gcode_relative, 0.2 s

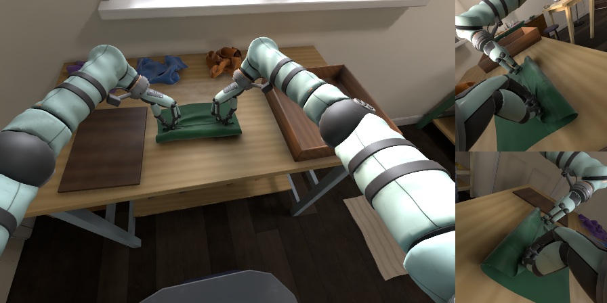R 608 -105 17, -31 3 -95, 4 100 2, 0, tips 13 35 102, 17 46 104, 4 47 103. L 609 60 19, -31 -4 -95, -4 100 -3, 0, tips 12 -35 103, 18 -46 105, 4 -45 105. Base. Camera 203 -16 487, 52 -14 -84, -18 -98 5

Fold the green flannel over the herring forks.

T1 G91 G1 X-0.8 Y0.3 Z0.0
T2 G91 G1 X0.0 Y0.0 Z0.0 A0.0 B0.0 C0.0 S0.2
